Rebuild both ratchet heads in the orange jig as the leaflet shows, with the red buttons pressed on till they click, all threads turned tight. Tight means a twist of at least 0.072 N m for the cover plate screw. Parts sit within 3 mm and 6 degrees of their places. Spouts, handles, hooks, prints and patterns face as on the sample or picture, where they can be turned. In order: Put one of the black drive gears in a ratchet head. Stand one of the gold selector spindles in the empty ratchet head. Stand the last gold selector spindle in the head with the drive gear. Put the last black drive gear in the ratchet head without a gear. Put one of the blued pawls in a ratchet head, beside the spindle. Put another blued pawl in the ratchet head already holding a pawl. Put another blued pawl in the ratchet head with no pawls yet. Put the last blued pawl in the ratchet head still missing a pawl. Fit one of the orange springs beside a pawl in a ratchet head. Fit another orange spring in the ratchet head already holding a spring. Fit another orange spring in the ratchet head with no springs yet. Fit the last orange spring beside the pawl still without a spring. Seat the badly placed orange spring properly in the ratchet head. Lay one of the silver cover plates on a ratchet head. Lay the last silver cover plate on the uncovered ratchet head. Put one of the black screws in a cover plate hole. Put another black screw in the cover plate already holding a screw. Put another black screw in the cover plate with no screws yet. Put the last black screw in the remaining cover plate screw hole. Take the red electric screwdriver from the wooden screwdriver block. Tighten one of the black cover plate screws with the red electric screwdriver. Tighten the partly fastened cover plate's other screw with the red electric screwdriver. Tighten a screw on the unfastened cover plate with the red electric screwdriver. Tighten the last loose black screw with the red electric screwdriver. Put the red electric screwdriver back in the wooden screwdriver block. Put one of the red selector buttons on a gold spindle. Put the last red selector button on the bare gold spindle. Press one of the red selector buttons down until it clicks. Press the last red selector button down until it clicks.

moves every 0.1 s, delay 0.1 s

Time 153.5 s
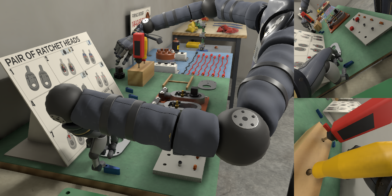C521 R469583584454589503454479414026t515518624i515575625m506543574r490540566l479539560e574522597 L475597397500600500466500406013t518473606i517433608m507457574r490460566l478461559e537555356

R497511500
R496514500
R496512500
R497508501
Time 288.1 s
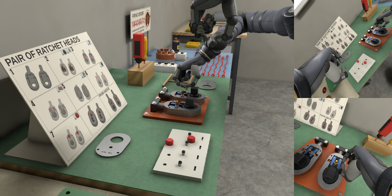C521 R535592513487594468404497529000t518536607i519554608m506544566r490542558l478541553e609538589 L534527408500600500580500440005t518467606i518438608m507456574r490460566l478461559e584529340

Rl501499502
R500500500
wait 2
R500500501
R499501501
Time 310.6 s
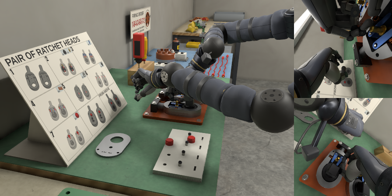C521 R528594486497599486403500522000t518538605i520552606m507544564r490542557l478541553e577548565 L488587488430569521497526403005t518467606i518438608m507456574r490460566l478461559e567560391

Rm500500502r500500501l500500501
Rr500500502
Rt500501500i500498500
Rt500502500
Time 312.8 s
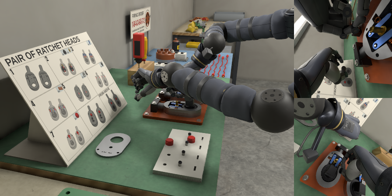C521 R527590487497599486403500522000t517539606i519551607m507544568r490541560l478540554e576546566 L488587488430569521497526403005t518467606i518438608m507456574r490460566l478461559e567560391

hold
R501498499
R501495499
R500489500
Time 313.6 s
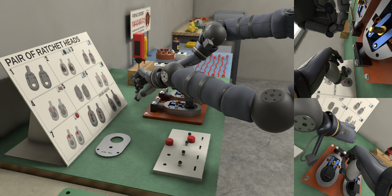C521 R528582487497599486403500522000t517539606i519551607m507544568r490541560l478540554e575543565 L488587488430569521497526403005t518467606i518438608m507456574r490460566l478461559e567560391

R500493500
hold
R500499500
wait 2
Rt503502501i500502502m500500501
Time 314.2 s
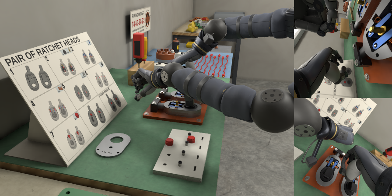C521 R528580487497599486403500522000t517539606i519551607m507544568r490541560l478540554e575542565 L488587488430569521497526403005t518467606i518438608m507456574r490460566l478461559e567560391

Rt521512501i497519511m499497514r500498504l501500502
Rt538526495i498557511m497520548r499503533l501498514
Rt541540483i504575497m495572553r495540559l494516542
Rt525547473i508568479m498605521r491595539l484556544
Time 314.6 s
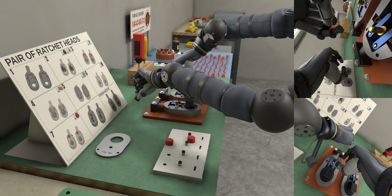C521 R528580487497599486403500522007t554561603i517603620m504563617r489543595l480538573e575542565 L488587488430569521497526403005t518467606i518438608m507456574r490460566l478461559e567560391

Rt503542471i508535482m501585491r492600504l479582516
Rt491528479i505511492m502540481r497565478l485563493
Rt492512490i502502499m501509493l495527487
Rt497494504i497483512m499480511r501496503l500503497
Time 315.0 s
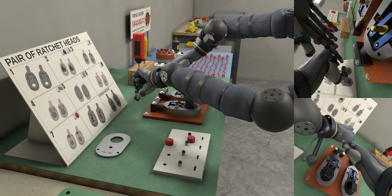C521 R528580487497599486403500522021t558603573i523632608m504647609r482643599l459617591e575542565 L488587488431569521497526404005t518467606i518438608m507456574r490460566l478461559e567559391

Rt495477513i493453521m499432515r503451521l503480511
Rt484463513i494426517m501404482r506409502l512440506
Rt472455503i498431505m503423455r507411463l517427478
Rt473465494i501458497m502465453r506448451l514447461
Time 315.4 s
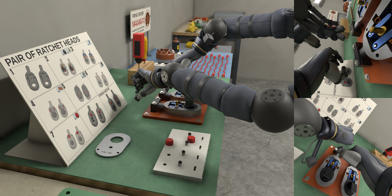C521 R528580487497599486403500522000t542569587i516564628m505551598r488553603l469557597e575542565 L489587488431569521497526403005t518467606i518438608m507456574r490460566l478461559e567560391

Rt482477495i501488497m501493476l509481466
Ri500497499
Rt493496500r500500494l501499494
R500502500t497499499r500500495l500500495
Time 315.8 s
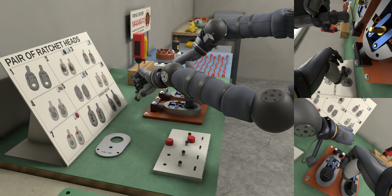C521 R528580487497599486403500522000t524545582i517549625m506544574r490540570l478538563e575542565 L488587488430569521497526403005t518467606i518438608m507456574r490460566l478461559e567560391

R501505500t497499499r500501496
R502511499
R503517499
R503517499
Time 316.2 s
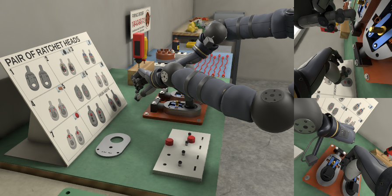C521 R528584486497599486403500522000t521544581i517547624m506544574r490541566l478538559e576544565 L488587488430569521497526403005t518467606i518438608m507456574r490460566l478461559e567560391

R502513499e501503500
R502508499
hold
hold
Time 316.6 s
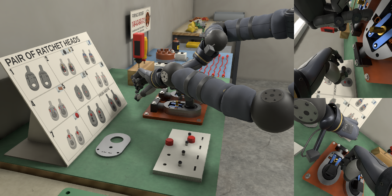C521 R529588486497599486403500522000t521544581i517547624m506544574r490541566l478538559e576545565 L488587488430569521497526403005t518467606i518438608m507456574r490460566l478461559e567560391

hold
R498501501
R497502501500500499500
R497502501
R498502501
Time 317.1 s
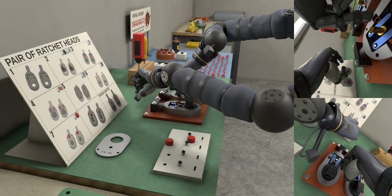C521 R528589486497599486403501522000t521544581i517547624m506544574r490541566l478538559e576546565 L488587488430569521497526403005t518467606i518438608m507456574r490460566l478461559e567560391

R499503500
R500503500
R500502499
R500501499
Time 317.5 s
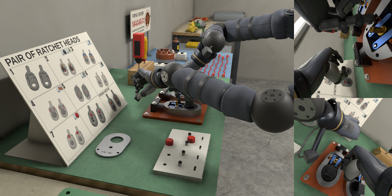C521 R528590486498599486403501522000t521544581i517547624m506544574r490541566l478538559e576546565 L488587488430569521497526403005t518467606i518438608m507456574r490460566l478461559e567560391

R500501499
R500502499
hold
hold
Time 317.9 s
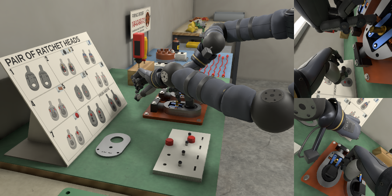C521 R528591486498599486403501522000t521544581i517547624m506544574r490541566l478538559e576546565 L488587488430569521497526403005t518467606i518438608m507456574r490460566l478461559e567560391

hold
R500497500
R500495500
R499491500
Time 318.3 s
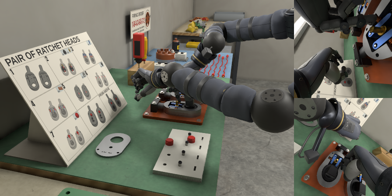C521 R528589486498599486403501522000t521544581i517547624m506544574r490541566l478538559e576546565 L488587488430569521497526403005t518467606i518438608m507456574r490460566l478461559e567560391

R499488500
R499490500
R500493500
hold
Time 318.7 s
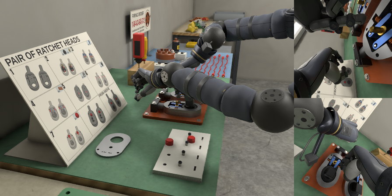C521 R527586486497599486403501522000t521544581i517547624m506544574r490541566l478538559e575545565 L488587488430569521497526403005t518467606i518438608m507456574r490460566l478461559e567560391

hold
hold
R501502499
R502504497
R503506494
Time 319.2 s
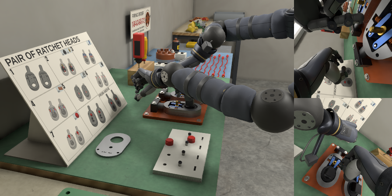C521 R527586486498599486403501522000t521544581i517547624m506544574r490541566l478538559e575545565 L488587488430569521497526403005t518467606i518438608m507456574r490460566l478461559e567560391

R504508493500501501500
R504507494
R503505496
R501503498
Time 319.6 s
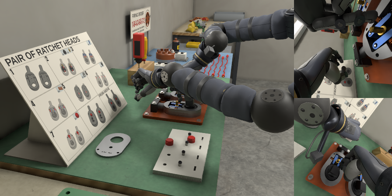C521 R529589483497599486403500523000t521544581i517547624m506544574r490541566l478538559e574547563 L488587488430569521497526403005t518467606i518438608m507456574r490460566l478461559e567560391

R500503500
R500503500
R500504500
R500504500
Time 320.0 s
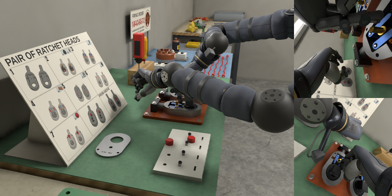C521 R529590483497599486403500523000t521544581i517547624m506544574r490541566l478538559e574548563 L488587488430569521497526403005t518467606i518438608m507456574r490460566l478461559e567560391

hold
R501503500
R501503501
R501502502
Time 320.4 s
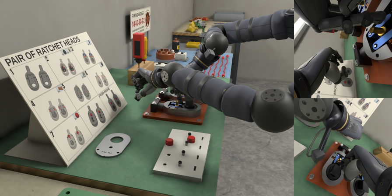C521 R529591483497599486403500523000t521545580i517547624m506544574r490541566l478538559e575548563 L489587488430569521497526403005t518467606i518438608m507456574r490460566l478461559e567560391

hold
R500501502t501499500
hold
R501500501
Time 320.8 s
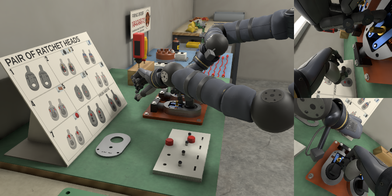C521 R529591484497599486403500523000t521544580i518546624m506544574r490541566l478538559e575548564 L489587488430569521497526404005t518467606i518438608m507456574r490460566l478461559e567560391

hold
Rt499501500
Ri499502501
hold
R500497500i499503501
